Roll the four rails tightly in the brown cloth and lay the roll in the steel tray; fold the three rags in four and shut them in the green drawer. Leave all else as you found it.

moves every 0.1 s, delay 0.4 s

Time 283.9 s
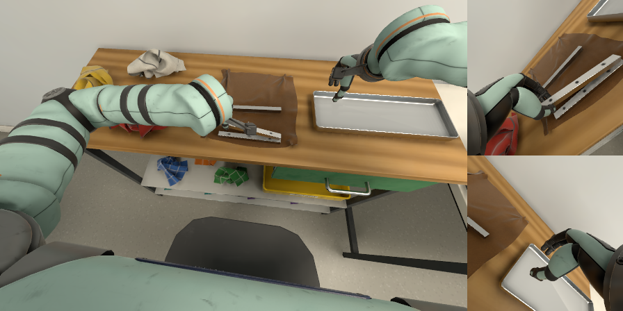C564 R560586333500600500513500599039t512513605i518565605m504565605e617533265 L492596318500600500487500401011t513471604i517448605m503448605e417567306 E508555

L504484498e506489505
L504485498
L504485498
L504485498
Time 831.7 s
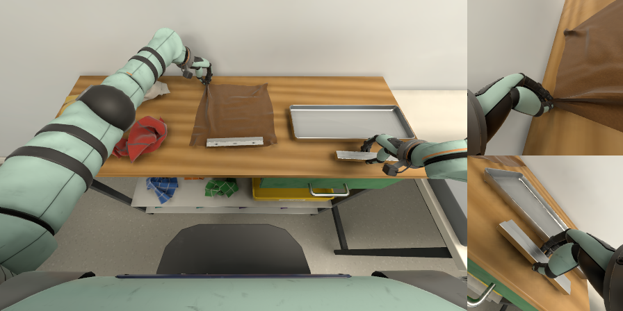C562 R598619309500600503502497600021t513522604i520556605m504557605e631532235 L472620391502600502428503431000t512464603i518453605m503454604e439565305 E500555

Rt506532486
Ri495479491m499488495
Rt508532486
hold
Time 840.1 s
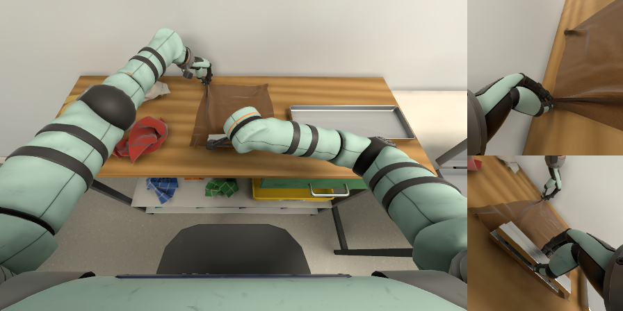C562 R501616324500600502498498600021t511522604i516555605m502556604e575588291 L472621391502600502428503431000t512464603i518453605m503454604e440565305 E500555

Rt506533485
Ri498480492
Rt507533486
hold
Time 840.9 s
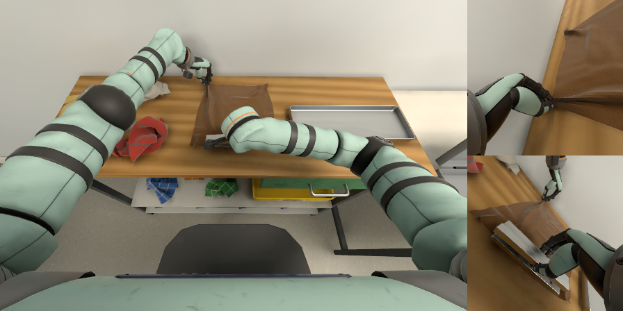C562 R500615324500600503498497600021t512522604i520555605m503557604e573588291 L472621391502600502428503431000t512464603i518453605m503454604e440565305 E500555

Rt505533485
hold
Ri497479491
hold
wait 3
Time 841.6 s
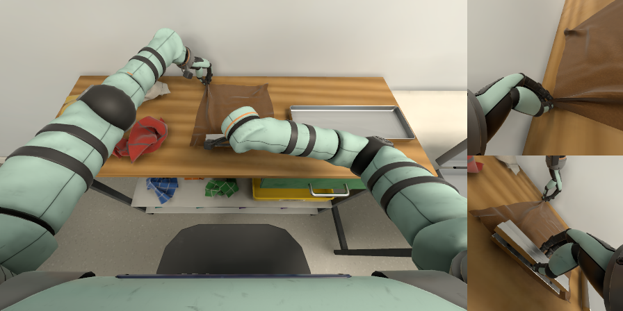C562 R500615324500600503498497600021t513522604i520555605m503557604e573588291 L472621391502600502428503431000t512464603i518453605m503454604e440565305 E500555

hold
hold
hold
hold
hold
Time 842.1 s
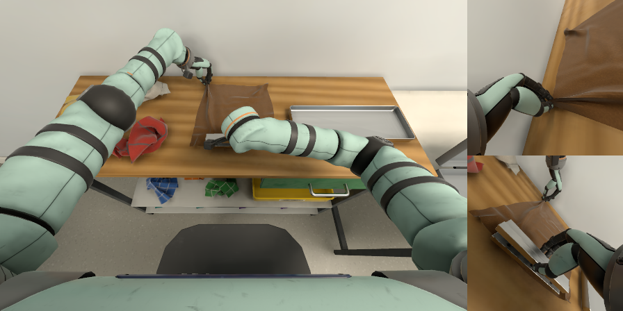C562 R500615324500600503498497600021t513522604i519555605m503556604e573588291 L472621391502600502428503431000t512464603i518453605m503454604e440565305 E500555

hold
hold
Rt504533485
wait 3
R500498498500501500500
R501500498500502500500
R501501498500503500500
R500500498
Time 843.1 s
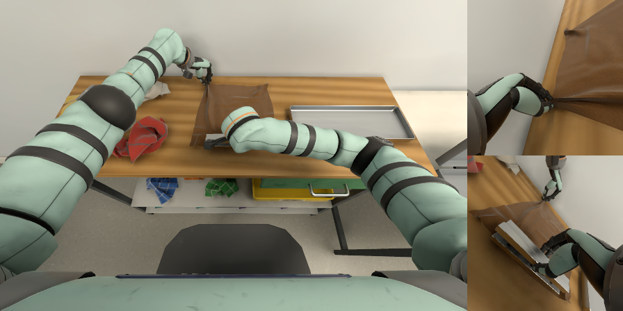C562 R500615324500600503498497600021t513522604i519555605m503557604e573588291 L472621391502600502428503431000t512464603i518453605m503454604e440565305 E500555

R500499498500501500500
R500499498
R500500498
R500500499
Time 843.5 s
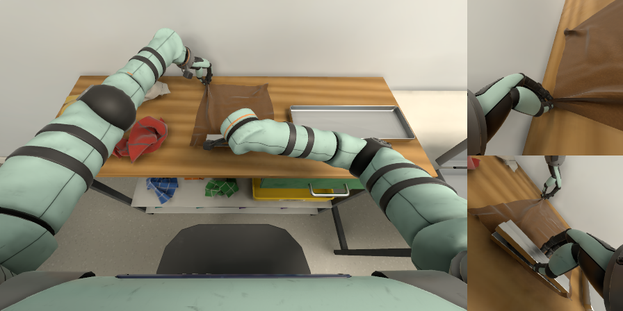C562 R500617324500600502501498600021t512522604i519555605m503557604e573589290 L472621391502600502428503431000t512464603i518453605m503454604e440565305 E500555

hold
hold
hold
Rt503524491i499485494m501492497
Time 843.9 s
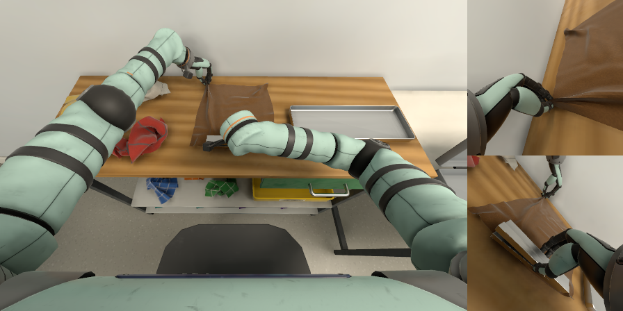C562 R500618324500600502501498600021t512522604i519555605m503557604e573589290 L472620391502600502428503431000t512464603i518453605m503454604e440565305 E500555

Rt501507498i499495499m500498499
Rt500499500i500501500m500501500
Rt500499500i500501500m500501500
hold
Rt500500499i500501500m500501500
Rt500496500i500504500m500505500
Rt500495500i499505500
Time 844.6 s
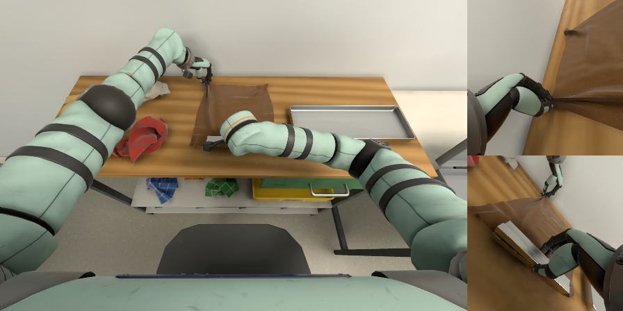C562 R500618324500600502501498600025t512519605i519557605m503558604e573589290 L472620391502600502428503431000t512464603i518453605m503454604e440565305 E500555

Rt500497500i499503500m500504501
Rm500500501
Rt500497500i500503500m500503501
Ri500504500
Rm500503500
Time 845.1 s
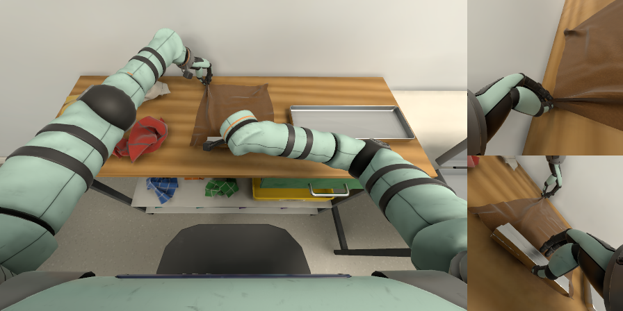C562 R500618324500600502501498600032t512517604i518561605m503562604e573589290 L472621391502600502428503431000t512464603i518453605m503454604e440565305 E500555

hold
R500497498
R500494498
R500491499m500501500
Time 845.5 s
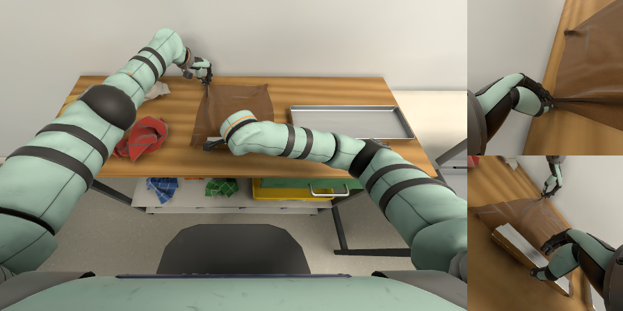C562 R500618324500600502501498600039t512514604i518565605m503565605e573589290 L472620391502600502428503431000t512464603i518453605m503454604e440565305 E500555

R500490499
R500490499t501499500i500501500
R500490499
R500491499
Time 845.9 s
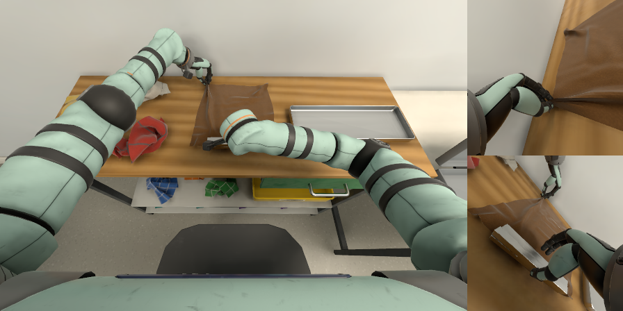C562 R500616324500600502501498600040t512513604i518566605m503566605e573589290 L472620391502600502428503431000t512464603i518453605m503454604e440565305 E500555

R500494499
hold
hold
hold
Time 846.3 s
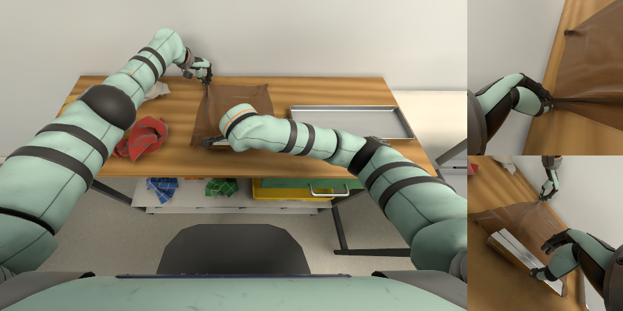C562 R500613324500600502501498600041t513512604i518566605m503567605e572588291 L472620391502600502428503431000t512464603i518453605m503454604e440565305 E500555

hold
R501498499
R502498499
hold
hold
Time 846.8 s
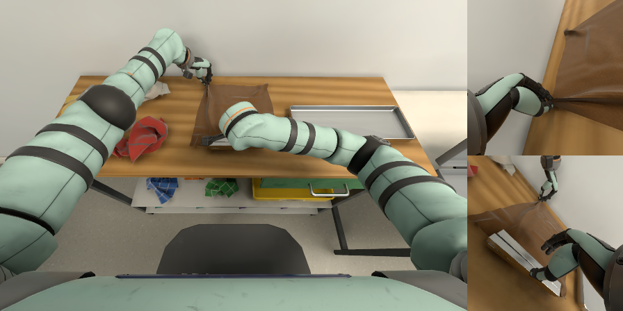C562 R500612324500600502501498600042t513512604i518566605m503567605e572588292 L472620391502600502428503431000t512464603i518453605m503454604e440565305 E500555

hold
hold
R501495501500497500500t500501500i500499500m500499500
R503491504500494500500
